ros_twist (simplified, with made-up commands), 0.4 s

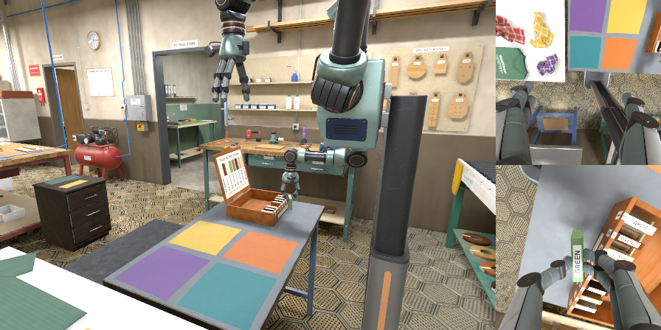R 360 -367 932, 0 -1 -100, 90 44 0, 11, tips 0 -15 145, 12 13 146, -12 12 147. L 315 327 1462, 0 0 -100, 0 -100 0, 126, tips 0 75 145, 12 -74 147, -12 -74 147. Base. Camera -45 986 1458, 42 -87 -24, -90 -44 0

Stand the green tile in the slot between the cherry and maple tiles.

right_twist: {linear: {x: 0.053, y: -0.012, z: 0.043}, angular: {x: 0.00, y: 0.01, z: 0.64}}
right_gripper: {position: 0.000}
right_thumb: {thumb_x: 0.000, thumb_y: 0.000, thumb_z: 0.000}
right_index: {index_x: 0.000, index_y: 0.000, index_z: 0.000}
right_middle: {middle_x: 0.000, middle_y: 0.000, middle_z: 0.000}
left_twist: {linear: {x: 0.000, y: 0.000, z: 0.000}, angular: {x: 0.00, y: 0.00, z: 0.00}}
left_gripper: {position: 0.126}
left_thumb: {thumb_x: 0.000, thumb_y: 0.000, thumb_z: 0.000}
left_index: {index_x: 0.000, index_y: 0.000, index_z: 0.000}
left_middle: {middle_x: 0.000, middle_y: 0.000, middle_z: 0.000}
cmd_vel: {linear: {x: 0.000, y: 0.000}, angular: {z: 0.000}}
